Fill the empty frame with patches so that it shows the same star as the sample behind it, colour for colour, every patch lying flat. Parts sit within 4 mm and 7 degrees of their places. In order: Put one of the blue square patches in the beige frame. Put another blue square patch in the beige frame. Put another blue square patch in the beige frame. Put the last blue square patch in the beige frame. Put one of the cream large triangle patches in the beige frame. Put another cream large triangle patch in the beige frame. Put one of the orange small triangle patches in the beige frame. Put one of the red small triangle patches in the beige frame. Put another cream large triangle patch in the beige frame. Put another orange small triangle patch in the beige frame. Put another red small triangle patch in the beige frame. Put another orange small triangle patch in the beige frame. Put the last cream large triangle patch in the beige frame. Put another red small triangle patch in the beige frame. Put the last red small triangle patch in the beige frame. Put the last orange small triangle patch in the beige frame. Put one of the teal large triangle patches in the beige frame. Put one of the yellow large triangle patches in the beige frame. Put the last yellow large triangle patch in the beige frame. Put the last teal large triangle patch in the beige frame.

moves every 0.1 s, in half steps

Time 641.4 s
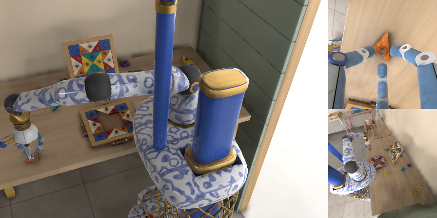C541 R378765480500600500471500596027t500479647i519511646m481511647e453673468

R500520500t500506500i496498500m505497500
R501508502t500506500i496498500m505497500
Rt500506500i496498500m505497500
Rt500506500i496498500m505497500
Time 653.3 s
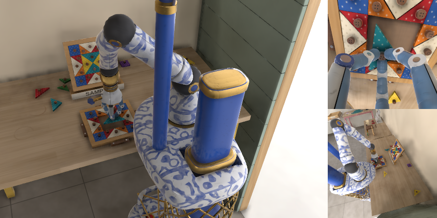C541 R453759530500600500496500600008t500487646i511506646m491505646e470631486

R497514472498494501500
R501504492
hold
hold
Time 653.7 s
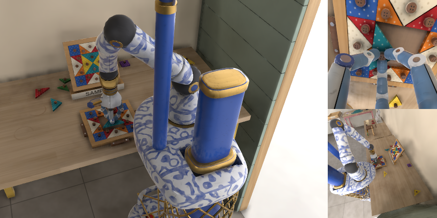C541 R453760528500600499495501600008t500487646i511506646m491505646e470631485

R500500500
R500504500
R501510502498498501500
R501512502
R502510503500498503500
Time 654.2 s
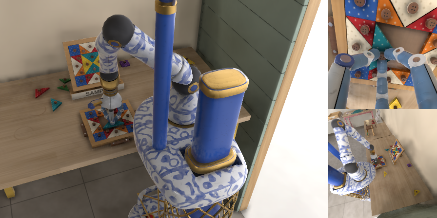C541 R453762528500600499494501600008t500487646i511506646m491505646e469632486

R503510500500498503500t500510495i488492493m512494493
R501510502498498501500
R501510502
R500510500
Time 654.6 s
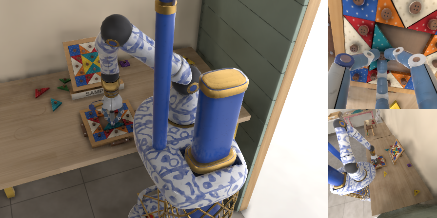C541 R453764528499600498492502600008t500487646i511506646m491505646e467633488

R500510500
R502508499
R502504496
R502500496
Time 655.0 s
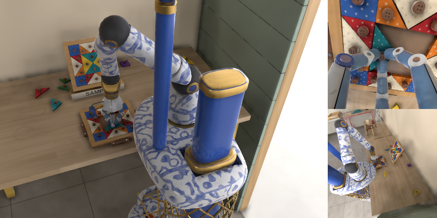C541 R453766528499600498492502600008t500487646i511506646m491505646e466634489

hold
hold
R499502498t500507497i492495496m508496496
Rt500502499i498499499m502499499
Rt500499500i501500500m499500500
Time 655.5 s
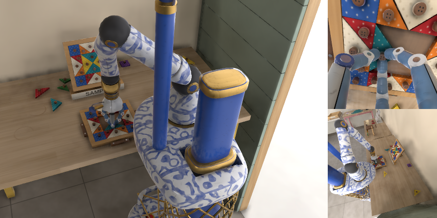C541 R453766528499600498492502600008t500487646i511506646m491505646e466634489

Rt500498500i501500500m499501500
Rt500498500i502501500m498501500
Rt500497500i502501500m498501500
R500498500t500493500i507504500m491505500
R501490502t500492500i510506500m488507500
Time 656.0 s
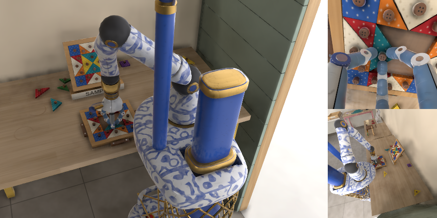C541 R453766528499600498492502600021t500480646i516509646m485508646e466634489

R501472502i508505500m491505500
R502456503i503502500m496502500
R513458520500494500500
R528470544500484500500e515480524
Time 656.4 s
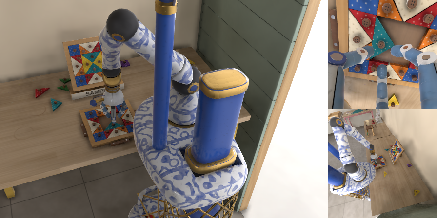C541 R454759529498600498490502600032t500476646i521512646m479512646e472628489

R545486574500474500500
R559496593501466502500
R568500604501462502500
R567500607503462500500e495502594
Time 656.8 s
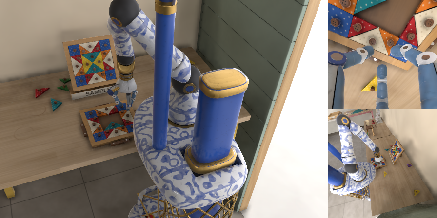C541 R468757551498600498464501593032t500476646i521512646m479512646e472626506

R566500605503462500500e497508590
R565500604502462499500
R566500605502462499500
R568500604501462502500
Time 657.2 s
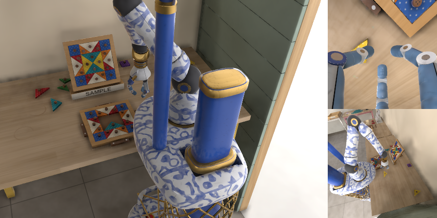C541 R483757573499600498439501580032t500476646i521512646m479512646e473628526

R566500605501462502500e519518588
R567500607503462500500e519524583
R566500605503462500500e525526581
R568500604503462500500e530528580
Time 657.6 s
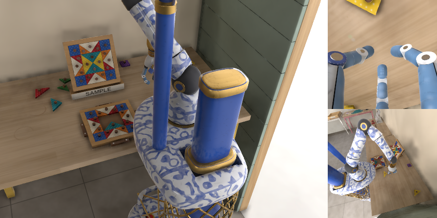C541 R496757593499600498422500562032t500476646i521512646m479512646e478633545

R568500604503462500500e535530576
R566500605503462500500e539532576
R566500605504462502500e544536572
R566502605504462502500
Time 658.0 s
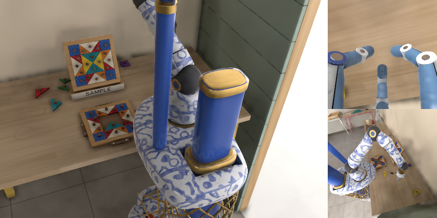C541 R513757618499600499406500533032t500476646i521512646m479512646e486640562

R566502605503462500500
R566500605503462500500
R567500607504462502500e560554563
R567500607504462502500
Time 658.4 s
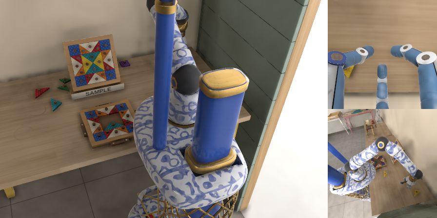C541 R529757641500600498400500505032t500476646i521512646m479512646e499651576

R566506605504464502500
R565512601506466501500
R550518580506472501500
R531520554504480502500
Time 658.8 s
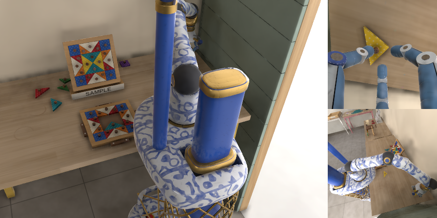C541 R541760659500600499402500482032t500476646i521512646m479512646e515667587

R513514528
R503504510503498500500
hold
hold
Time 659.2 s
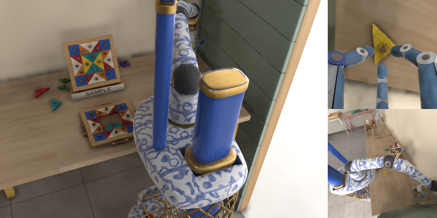C541 R542761662500600500402500479032t500476646i521512646m479512646e519672589

R497520500t500502500i498499500m502499500
R497536500t500504500i496498500m504498500
R500534500
R500520500t500504500i496498500m504498500
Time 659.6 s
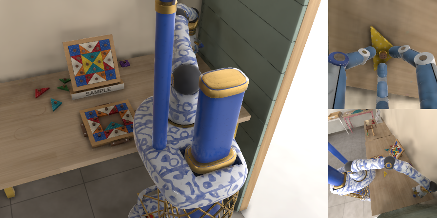C541 R542767662500600500402500479025t500480646i518510646m482510646e519675589

R500508500t500504500i496498500m504498500
Rt500504500i496498500m504498500
Rt500504500i496498500m504498500
Rt500504500i496498500m504498500
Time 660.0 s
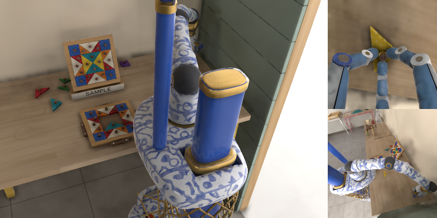C541 R542768662500600500402500479015t500485646i513508646m486508646e519676590

Rt500504500i496498500m504498500
Rt500504500i496497500m504498500
R500492500t500499500i500499500m504497500
R500482500t500503498i495497497m504497497
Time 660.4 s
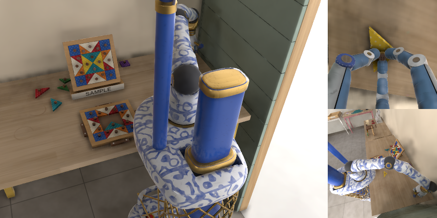C541 R542767662500600500402500479011t500486647i512507647m489506647e519675590

R500470500t500507496i490494494m509495494
R499462496t500512494i486493491m513493491e488478494
R504458475t500511495i487493492m512494493
R504460449500502500500
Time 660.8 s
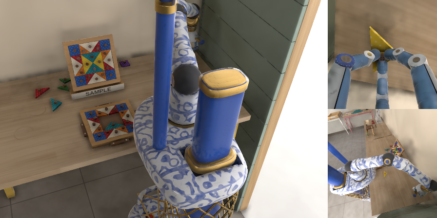C541 R542760660500600500402500479008t500488646i510506646m490506646e516669588

R501474414500504500500m512493493
R495490386500506500500
R482496376497508500500e458414447
R467498375497508500500e456426445
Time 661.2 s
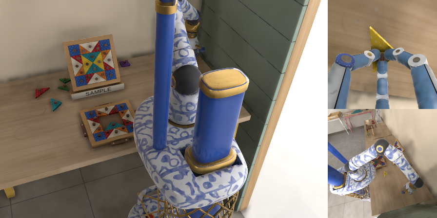C541 R540756635499600502401499485008t500488646i510506646m490506646e509649578

R448498384497508500500e457434442
R433498390497508500500e456442441
R420500400497508500500
R411500407496506498500
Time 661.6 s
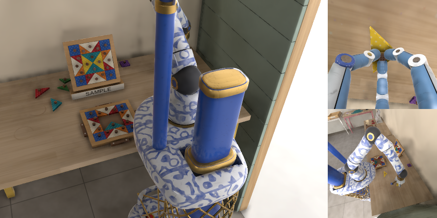C541 R528756615499600502400499490008t500488646i510506646m490506646e500635565

R404500415496506501500
R399500421497508500500e449476438
R398500427497508500500e445482436
R395498429497508500500e449486436
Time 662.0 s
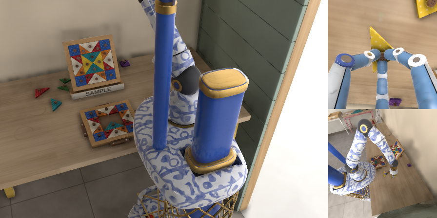C541 R503757596499600501400499496008t500488646i510506646m490506646e489629551

R395498429498508501500e454488435
R396500428498508501500e455490434
R399500425498508501500e460492433
R401500421498508501500e465494429
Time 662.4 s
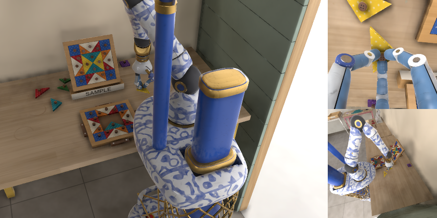C541 R480756581498600501400498503008t500488646i510506646m490506646e479627536

R408500414500506500500e469494426
R416500408500506500500e475494424
R429498398498508501500e485492424
R441500392498508501500
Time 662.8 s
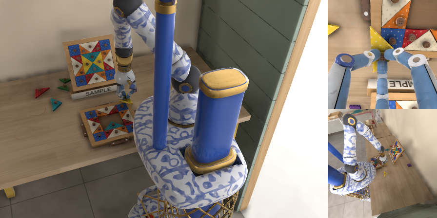C541 R464757563498600501400498507008t500488646i510506646m490506646e474625519

R459506386498508501500
R473512388498508501500
R488516414i489492493
R498518447500502500500
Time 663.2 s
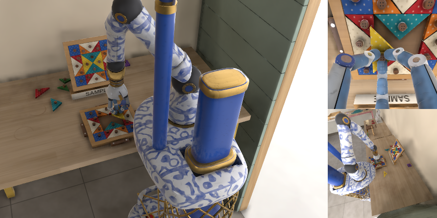C541 R457760539498600501401498513008t500488646i510506646m490506646e474624507

R502512476
hold
R499498498497500500500
hold
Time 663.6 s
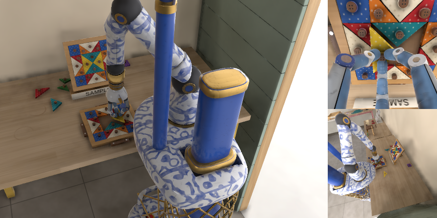C541 R457761537498600501401498513008t500488646i511506646m490506646e474624506

hold
hold
R500504500
R497510500499500498500e487512492
R497512500500500497500e483516490
